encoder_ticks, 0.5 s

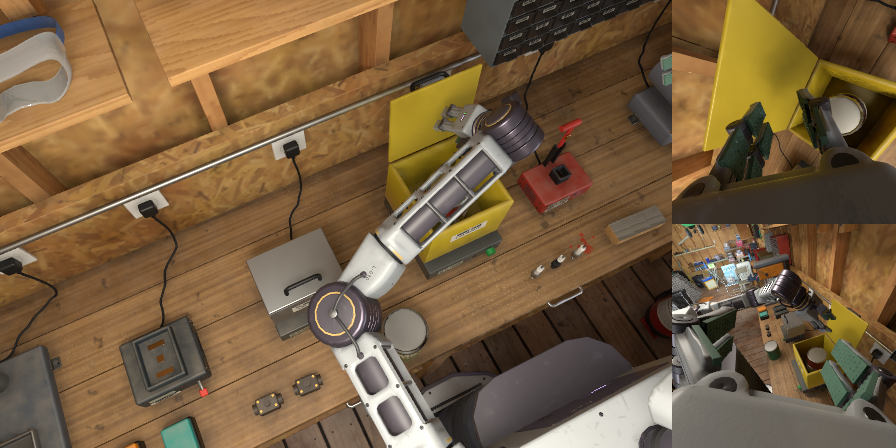R joints 53 59 4 103 -50 94 3, 447 -314 616, 19 92 -35, 83 -33 -44, 112. L joints 87 10 -67 88 -130 97 14, 655 -79 393, 61 -6 -79, -65 -62 -45, 44. Torso joints 439. Camera 195 372 1308, 37 -14 -92, -43 -90 -3
2650,2722,2092,3221,1477,3120,2088,112,3035,2166,1290,3054,572,3146,2211,44,439

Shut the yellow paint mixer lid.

2650,2722,2092,3221,1477,3120,2088,112,3125,2142,1270,2969,583,3124,1962,25,439
